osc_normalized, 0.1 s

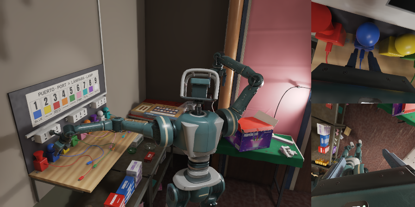R 303 -285 415, 0 0 -100, 0 -100 0, 110. L 290 826 60, 31 44 -84, 82 -58 0, 30. Base. Camera -984 572 827, 89 -28 -35, -30 -96 0

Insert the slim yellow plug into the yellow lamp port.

[0.000, 0.000, 0.000, 0.000, 0.000, 0.000, -1.00, -0.008, -0.023, 0.038, 0.000, 0.000, 0.000, 0.46, 0.000, 0.000, 0.000]
